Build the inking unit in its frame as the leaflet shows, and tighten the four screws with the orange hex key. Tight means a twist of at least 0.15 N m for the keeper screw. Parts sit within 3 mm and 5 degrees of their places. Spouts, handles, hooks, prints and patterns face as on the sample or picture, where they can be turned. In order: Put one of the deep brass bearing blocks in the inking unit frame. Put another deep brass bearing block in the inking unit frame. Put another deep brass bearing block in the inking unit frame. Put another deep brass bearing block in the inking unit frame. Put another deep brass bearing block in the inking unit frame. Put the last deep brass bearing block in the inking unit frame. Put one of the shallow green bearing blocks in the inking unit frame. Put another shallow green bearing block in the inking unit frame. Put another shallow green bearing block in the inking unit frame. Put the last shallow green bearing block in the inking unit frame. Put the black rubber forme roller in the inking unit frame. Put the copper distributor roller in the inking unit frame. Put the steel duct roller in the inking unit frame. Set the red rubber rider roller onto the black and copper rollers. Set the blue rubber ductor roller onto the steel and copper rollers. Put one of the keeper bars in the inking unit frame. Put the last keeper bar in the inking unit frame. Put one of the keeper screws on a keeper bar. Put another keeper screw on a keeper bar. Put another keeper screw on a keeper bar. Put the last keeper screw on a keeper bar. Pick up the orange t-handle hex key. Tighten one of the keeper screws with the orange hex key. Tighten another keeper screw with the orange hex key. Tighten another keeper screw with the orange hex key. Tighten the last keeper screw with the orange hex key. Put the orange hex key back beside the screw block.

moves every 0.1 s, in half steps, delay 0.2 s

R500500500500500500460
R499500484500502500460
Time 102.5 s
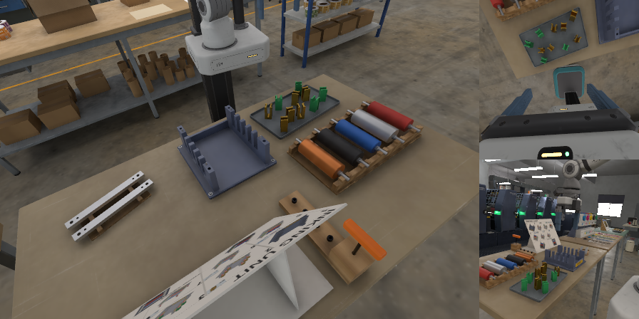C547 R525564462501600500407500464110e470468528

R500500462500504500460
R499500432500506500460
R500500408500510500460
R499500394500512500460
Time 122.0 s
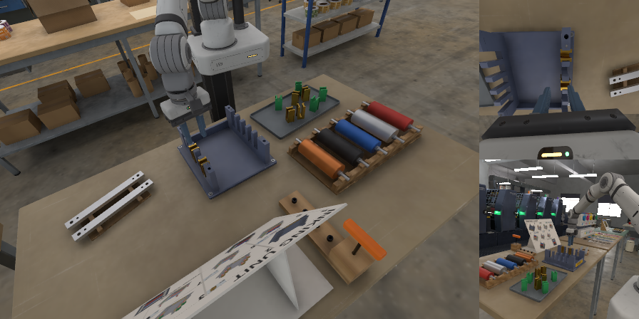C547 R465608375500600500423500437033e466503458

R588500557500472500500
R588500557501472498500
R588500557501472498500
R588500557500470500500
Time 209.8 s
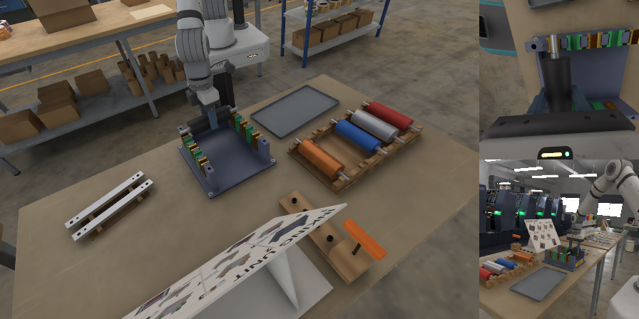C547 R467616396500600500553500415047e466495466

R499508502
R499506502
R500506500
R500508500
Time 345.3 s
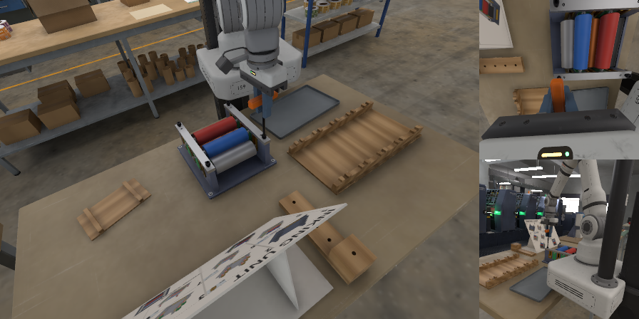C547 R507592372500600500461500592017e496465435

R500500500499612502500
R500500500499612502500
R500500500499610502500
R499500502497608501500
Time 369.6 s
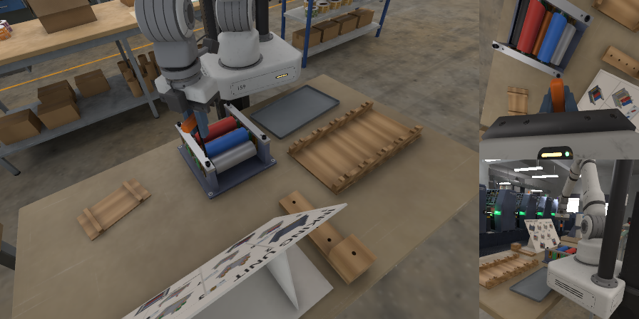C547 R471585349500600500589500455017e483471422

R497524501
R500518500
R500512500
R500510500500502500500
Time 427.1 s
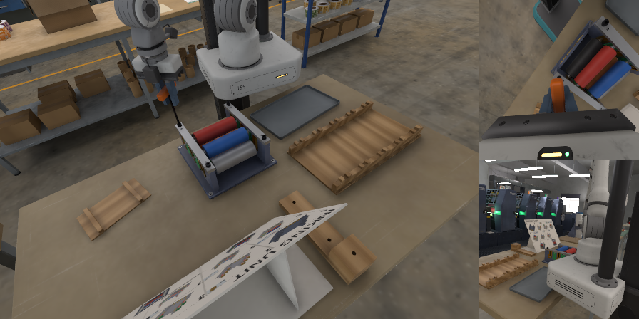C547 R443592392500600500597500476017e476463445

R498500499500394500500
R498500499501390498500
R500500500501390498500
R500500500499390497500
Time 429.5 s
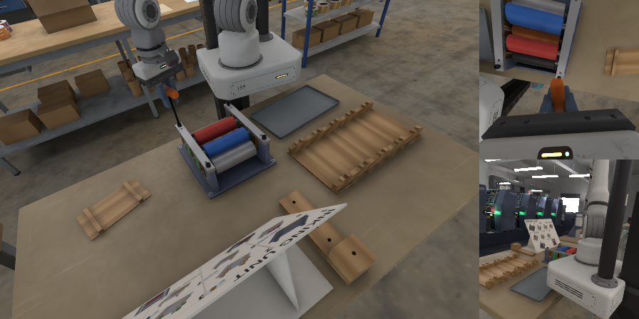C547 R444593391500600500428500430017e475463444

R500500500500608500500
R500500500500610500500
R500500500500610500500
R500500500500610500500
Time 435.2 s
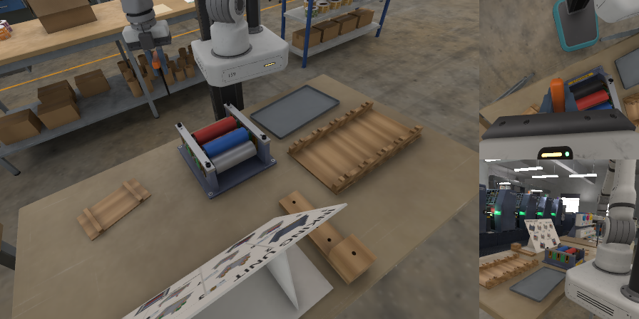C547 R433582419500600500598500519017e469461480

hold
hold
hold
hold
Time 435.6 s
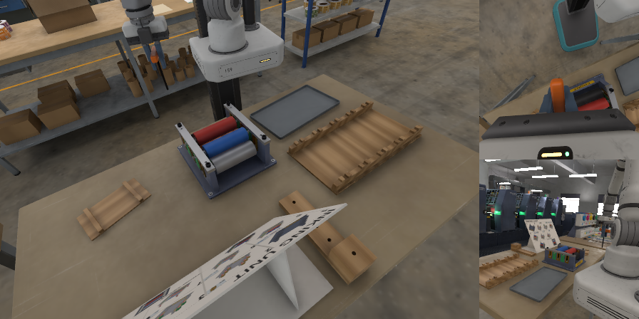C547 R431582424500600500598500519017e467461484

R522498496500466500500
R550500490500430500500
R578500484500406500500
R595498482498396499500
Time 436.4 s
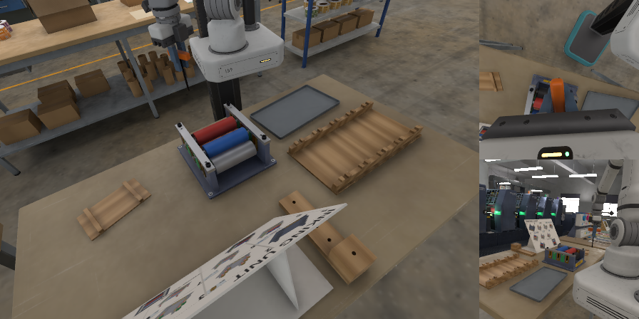C547 R455582420500600500541500591017e474460486

R588506482499392497500
R568510486499390497500
R542510488501390498500
R522510493501390498500
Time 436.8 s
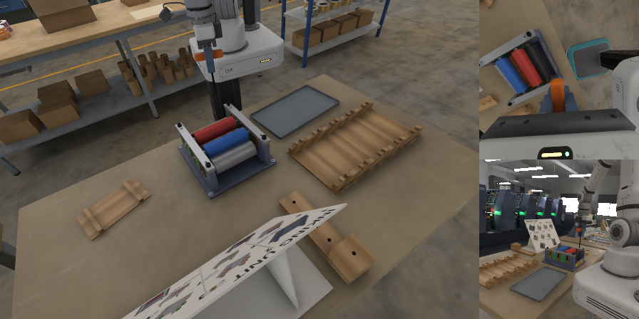C547 R475583415499600500460500592017e478461483

R508506497501390498500
R504504500501392498500
R502502501500392500500
R500500500498390499500
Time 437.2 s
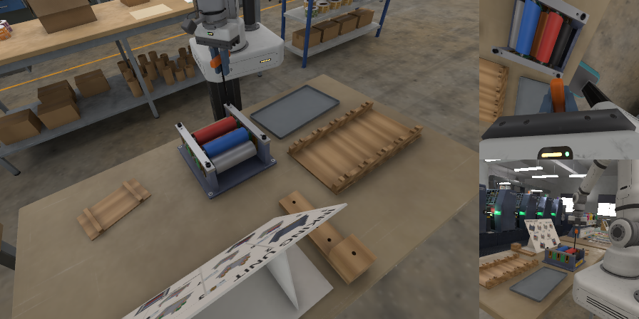C547 R480585414500600500405500532017e478461481

R500500500498390499500
R500500500500390500500
R500500500500390500500
R500498500500390500500
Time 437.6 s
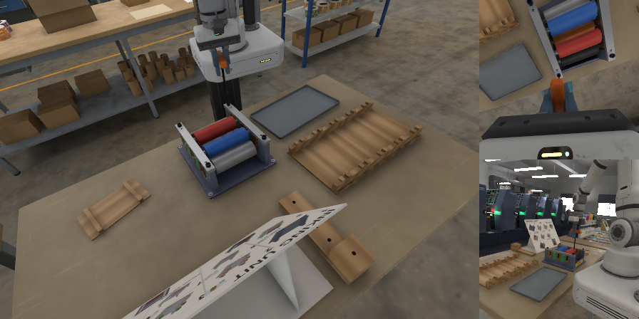C547 R480585414500600499412500453017e479461481

R499498502500390500500
R500498500500390500500
R500500500500390500500
R500500500500390500500
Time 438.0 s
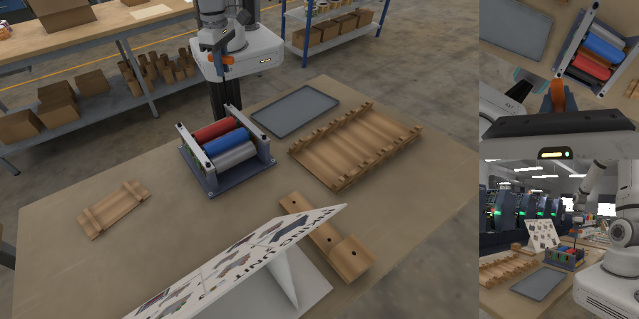C547 R480585414500600500476500403017e479461481

R499500502500390500500
R499500502500390500500
R500500500501390498500
R500498500501396498500
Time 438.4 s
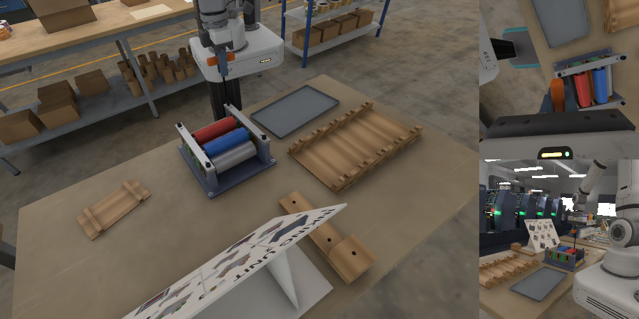C547 R480585414500600500555500417017e479461481

R500498500500426500500
R500500500500458500500
R500500500500482500500
R500500500500494500500
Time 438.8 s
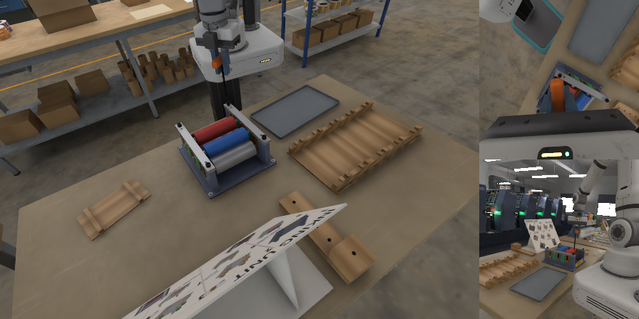C547 R480585415500600500594500467017e479461481

hold
hold
R502510501
R503522499
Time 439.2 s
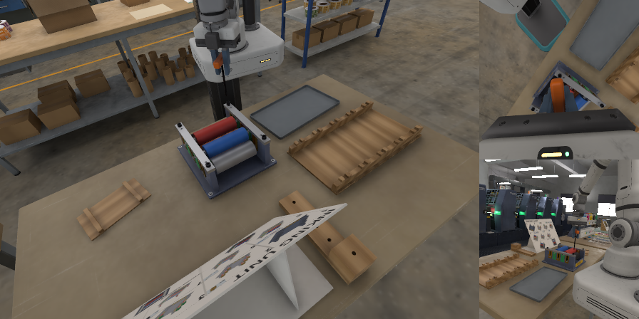C547 R480585415500600500596500472017e479461481

R503524499
R500518500
R499512502
R500510500500504500500
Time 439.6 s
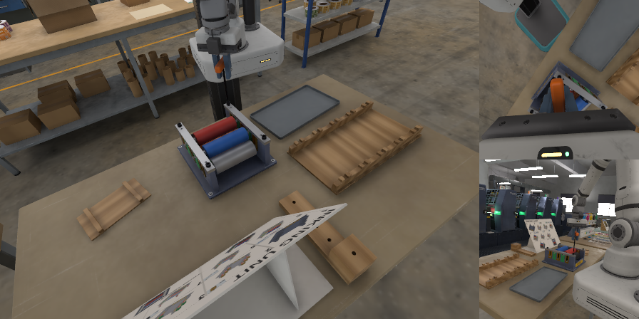C547 R481589414500600500596500472017e479462477

R500506500500516500500
R502504501500536500500
R501502503500568500500
R501502503500596500500
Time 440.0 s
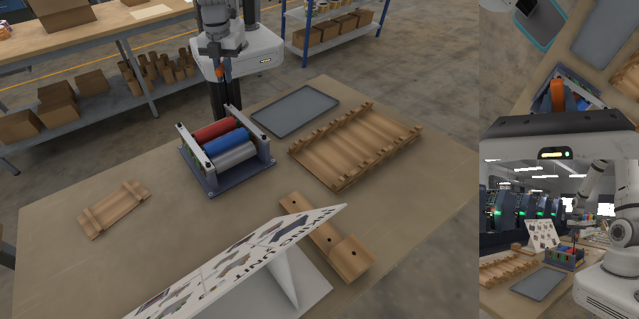C547 R481591414500600500593500464017e479462476

R500500500500608500500
R500500500500610500500
R500500500502610501500
R500500500502610501500
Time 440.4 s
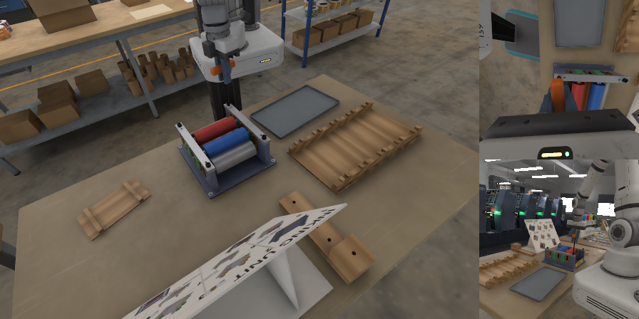C547 R481591414500600499547499412017e479462476

R500502500500610500500
R500502500500610500500
R500500500500612500500
R500500500500612500500
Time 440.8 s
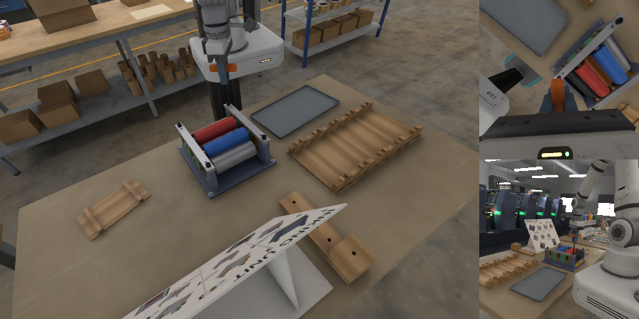C547 R481592414500600499466499406017e479462476

R500500500500610500500
R499500502501610498500
R499500502501610498500
R499500502500612500500
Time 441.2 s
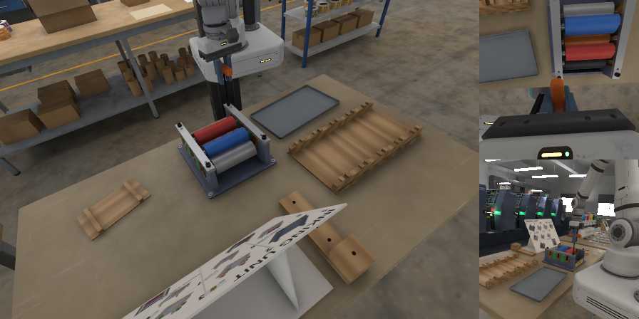C547 R481592414500600499407499462017e479462476

R500500500502612501500
R500500500502610501500
R500500500500610500500
R499500502500610500500
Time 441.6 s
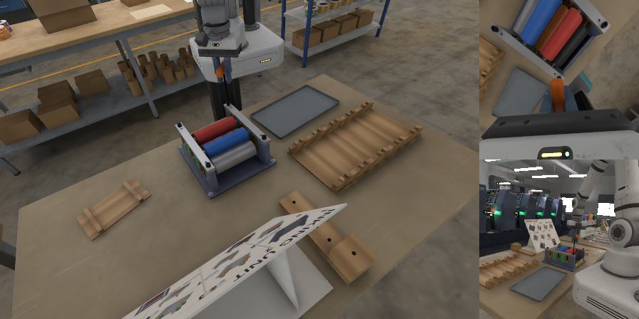C547 R480592414500600500410500544017e479462476

R499500502500610500500
R500500500500612500500
R500500500500612500500
R501500503500610500500
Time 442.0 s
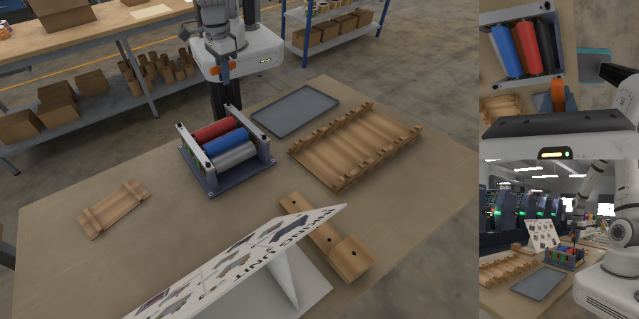C547 R480592414500600500472500596017e479462476

R501500503500610500500
R502500501500610500500
R502500501500610500500
R500500500500606500500
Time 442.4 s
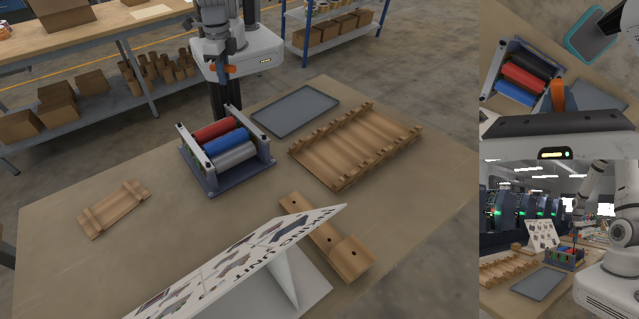C547 R480592414500600500552500585017e479462476

R500500500500578500500
R500500500500544500500
R500500500500520500500
hold
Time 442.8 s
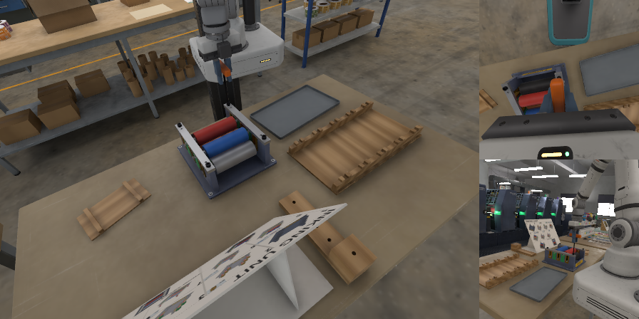C547 R480592414500600500594500535017e479462476

hold
R500494500
R500490500500492500500
R500492500500454500500
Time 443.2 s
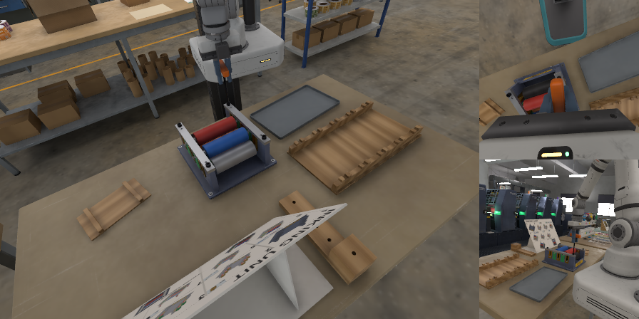C547 R480592414500600500595500530017e479462476

R500498500500412500500
R498500499500394500500
R498500499501392498500
R500498500501390498500
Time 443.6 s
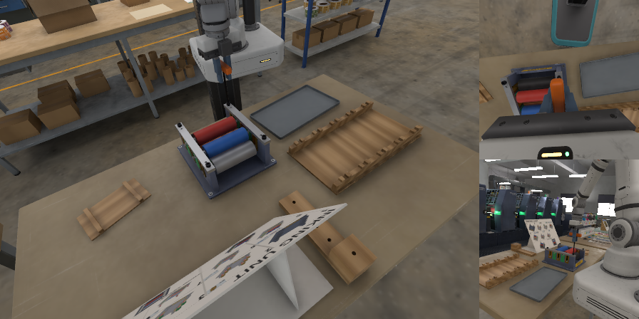C547 R480591414500600500573500568017e479462477

R500498500500390500500
R500500500500390500500
R500500500500390500500
R500500500500390500500
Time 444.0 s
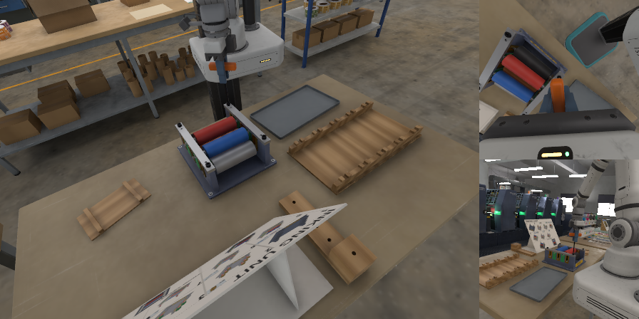C547 R480590414500600500500500600017e479462477

R500500500500388500500
R500500500501388498500
R500498500501390498500
R501498498500390500500
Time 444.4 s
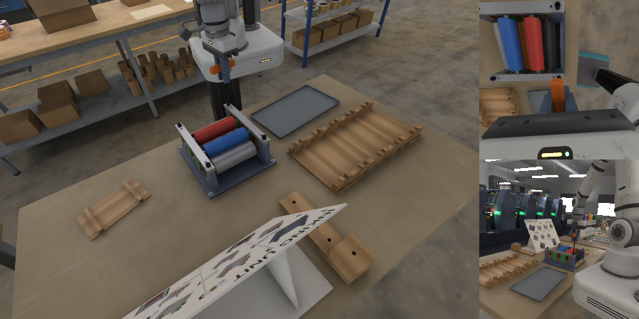C547 R480591414500600500425500566017e479462477

R502500501500390500500
R502500501500390500500
R500500500500390500500
R500498500500390500500
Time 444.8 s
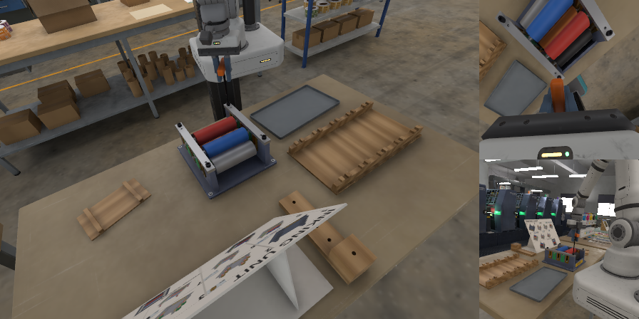C547 R481591414500600500401500490017e479462477

R500500500500390500500
R500500500500388500500
R500500500500394500500
R500504500500420500500
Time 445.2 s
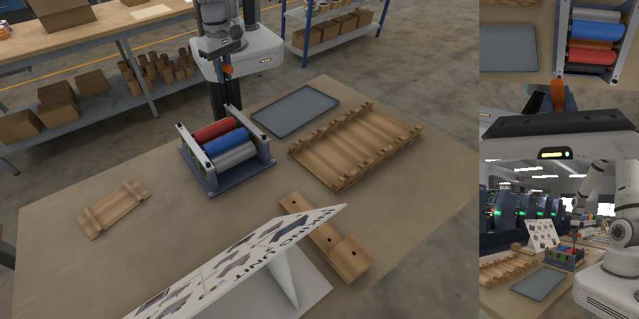C547 R481591414500600500441500419017e479462476

R499510502500452500500
R499508502500494500500
R500502500500530500500
R500500500500568500500
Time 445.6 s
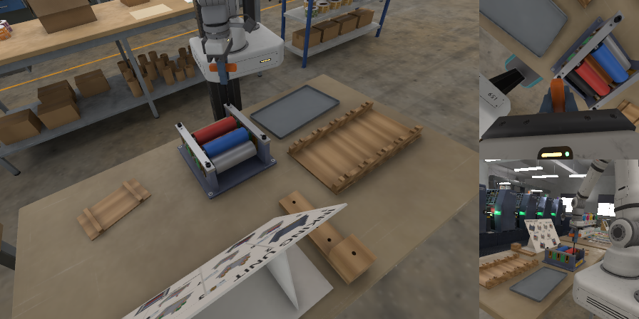C547 R481592414500600500487500401017e479462475

R500500500500596500500
R500502500500608500500
R500502500500610500500
R500502500500610500500
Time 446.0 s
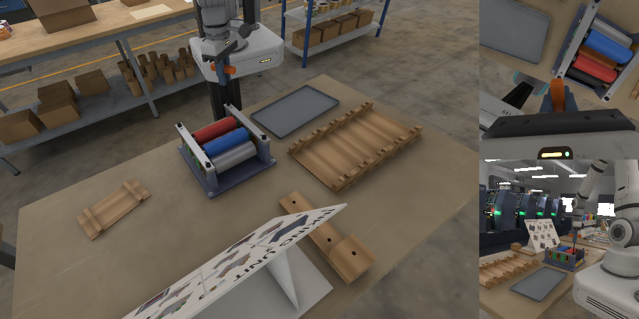C547 R481592414500600500436500423017e479463475

R500502500500610500500
R500502500500610500500
R498502499500612500500
R498502499500612500500
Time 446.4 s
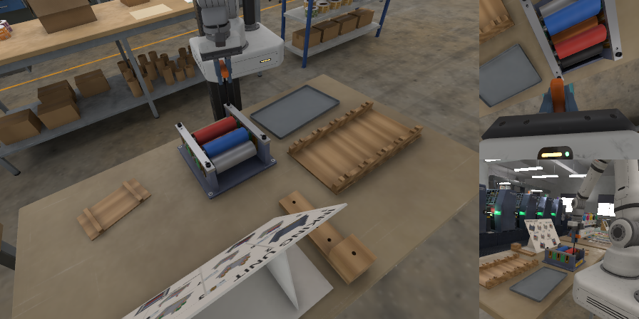C547 R481592414500600500400500496017e479463475

R500502500500610500500
R500502500500610500500
R500502500500610500500
R500502500500610500500
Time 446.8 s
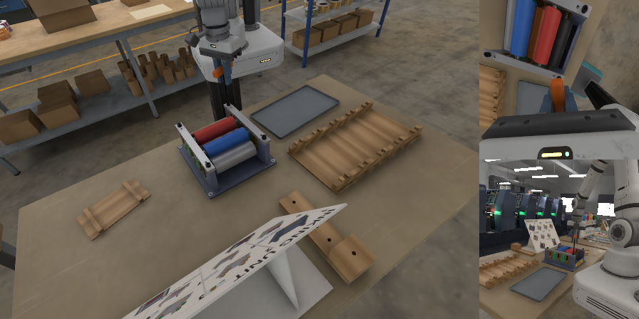C547 R480592414500600500430500571017e479463475

R500502500500612500500
R500502500499612502500
R500502500499610502500
R500502500500610500500
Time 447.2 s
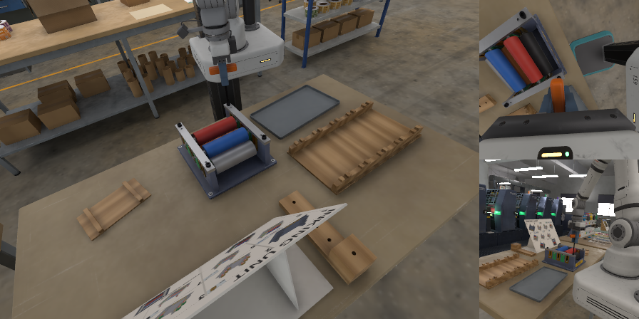C547 R480592414500600500506500600017e479463475

R500502500500610500500
R500502500499608502500
R500502500499598502500
R500502500500562500500
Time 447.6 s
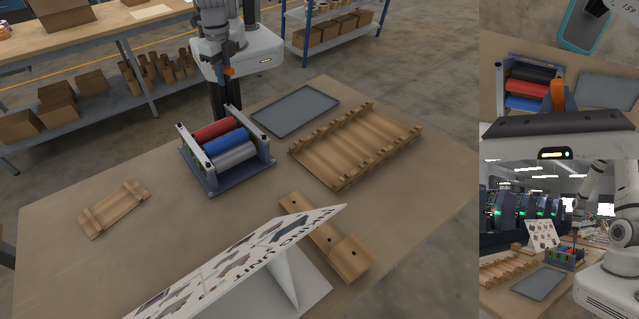C547 R480592414500600500578500563017e479463475

hold
hold
hold
R500494500500500500500
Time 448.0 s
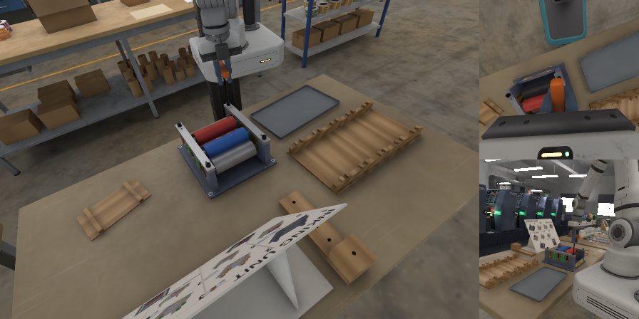C547 R480592414500600500595500530017e479463475

R500488500500492500500
R500488500500454500500
R500494500500412500500
R500498500500392500500
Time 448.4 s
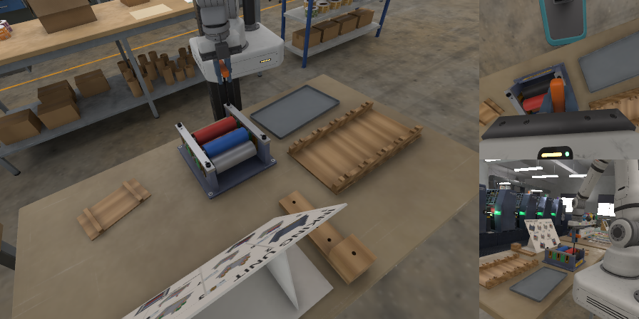C547 R480591414500600500593500536017e479462476

R500500500500390500500
R500500500500390500500
R500500500501390498500
R498500499501390498500
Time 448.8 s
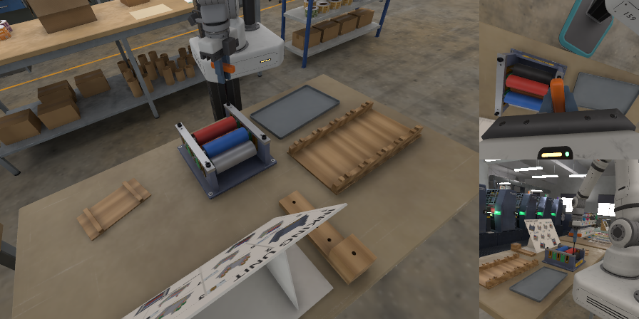C547 R480591414500600500540500592017e479462477

R498500499500390500500
R500498500500390500500
R502498501500390500500
R500500500501390498500
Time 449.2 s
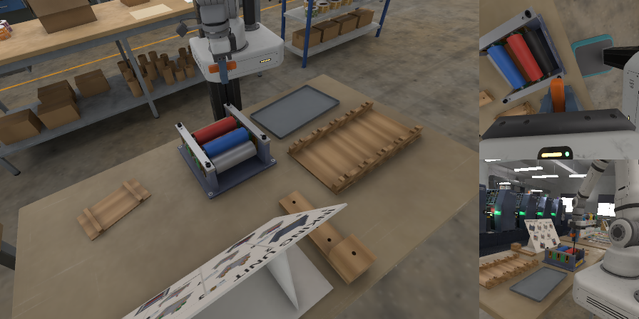C547 R480591414500600500459500591017e479462476

R500500500501390498500
R501500498500390500500
R501500498500388500500
R502500501500388500500
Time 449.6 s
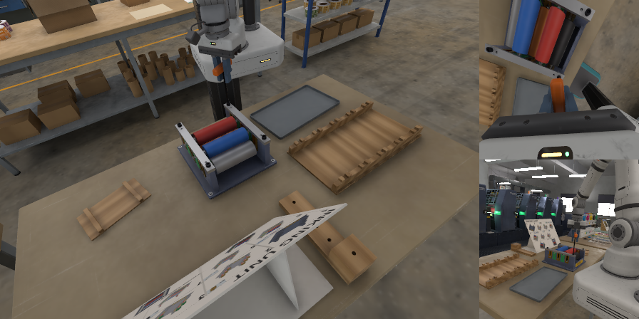C547 R480591414500600500405500531017e479462476

R500498500500390500500
R499498502500390500500
R499500502500390500500
R500500500501390498500
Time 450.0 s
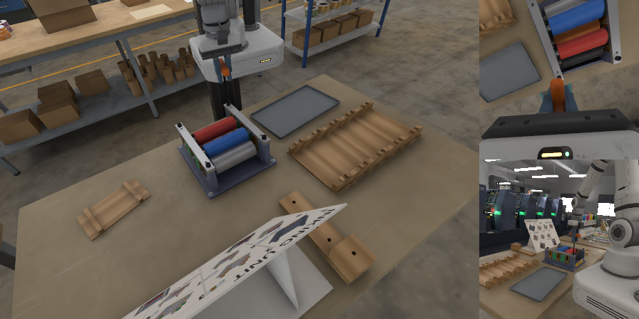C547 R481591414500600500413500450017e479462476

R500500500501394498500
R500504500500420500500
R502510501500454500500
R502508501500494500500
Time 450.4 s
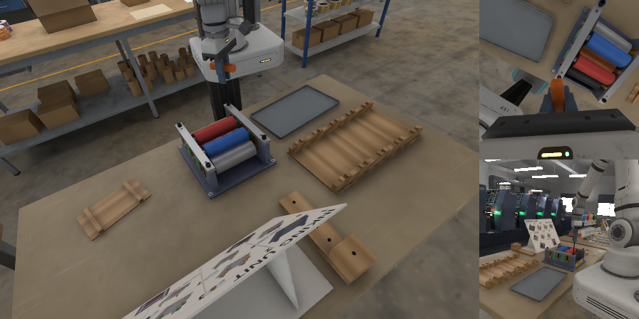C547 R480591414500600500475500403017e479462476

R500502500500530500500
R500500500500566500500
R500500500500596500500
R500500500500608500500
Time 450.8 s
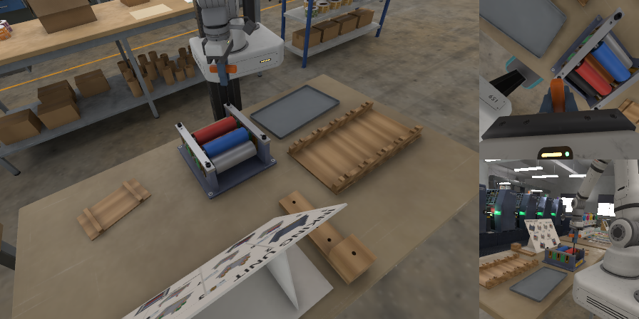C547 R481592414500600500470500405017e479463475

R500500500500610500500
R500500500500610500500
R500500500500610500500
R500500500500610500500
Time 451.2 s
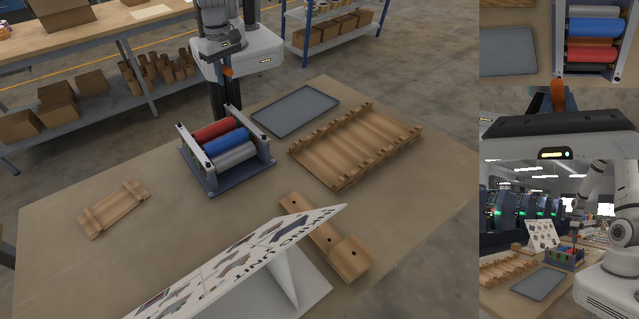C547 R481592414500600500410500456017e479463475

R500500500500610500500
R500500500500612500500
R500500500500612500500
R500500500500610500500
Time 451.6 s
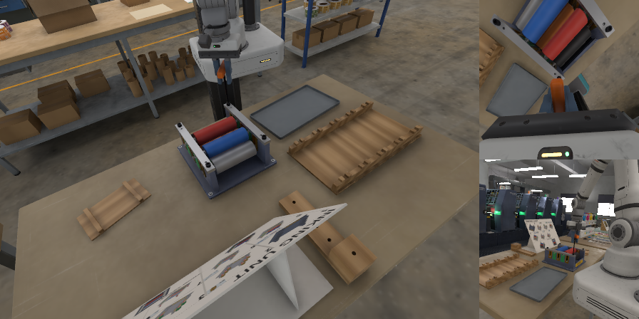C547 R480592414500600500407500536017e479463475

R500500500500610500500
R500500500500610500500
R499500502500610500500
R499500502500612500500
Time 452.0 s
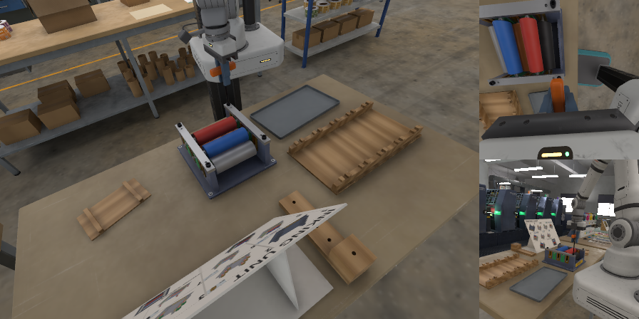C547 R480592414500600500465500594017e479463475

R500500500499612502500
R502500501499610502500
R500500500499610502500
R500500500500608500500
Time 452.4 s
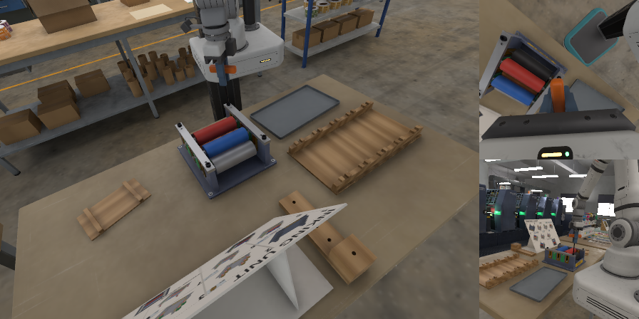C547 R480592414500600500546500589017e479463475

R500500500500598500500
R500500500500562500500
hold
hold
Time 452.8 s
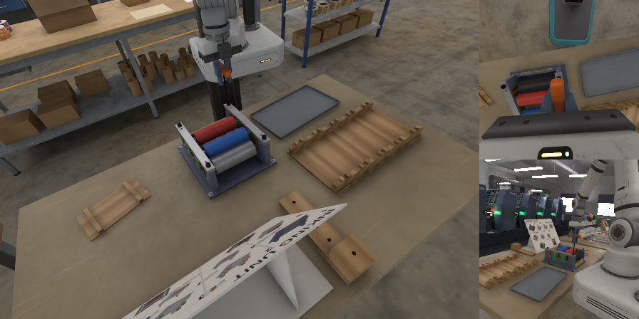C547 R480592414500600500594500534017e479463475

hold
R500494500
R500488500500494500500
R500490500500456500500
